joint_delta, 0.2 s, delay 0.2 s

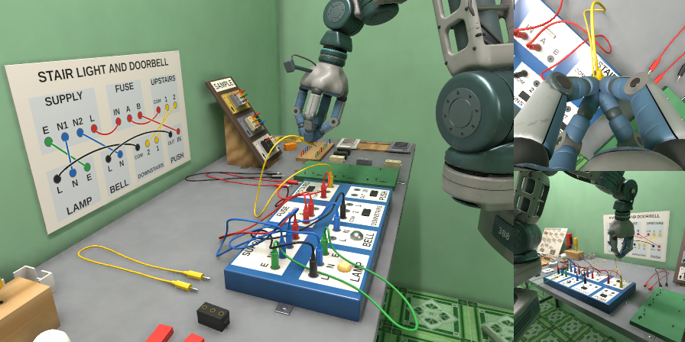R joints 9 76 16 102 -34 58 72, 380 -376 179, 30 3 -95, -57 -79 -21, 2, tips 0 -12 159, 13 0 159, 0 9 157, -9 0 157. Torso joints 572. Base. Camera 651 449 396, -16 -93 -33, -98 18 -5

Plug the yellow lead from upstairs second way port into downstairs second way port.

R483679399726351410431498t500523486i467500477m500472481r528500480 B500500500
